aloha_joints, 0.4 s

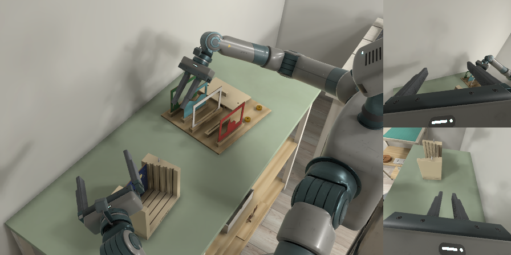R joints 64 33 -52 87 -84 76 -42, 689 -71 215, 6 71 -70, 100 -7 1, 30. L joints -12 68 34 117 -63 41 -10, 570 437 408, 77 -63 -11, -54 -74 41, 128. Torso joints 722. Base. Camera 32 896 1223, 38 -61 -70, -83 -55 4
[-0.217, 1.190, 0.594, 2.035, -1.105, 0.714, -0.168, 1.00, 1.118, 0.575, -0.904, 1.522, -1.467, 1.321, -0.733, 0.23, 0.722, 0.000, 0.000, 0.000]

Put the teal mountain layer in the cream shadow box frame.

[-0.217, 1.190, 0.594, 2.034, -1.104, 0.714, -0.169, 1.00, 1.104, 0.704, -0.839, 1.404, -1.366, 1.393, -0.912, 0.23, 0.722, 0.000, 0.000, 0.000]
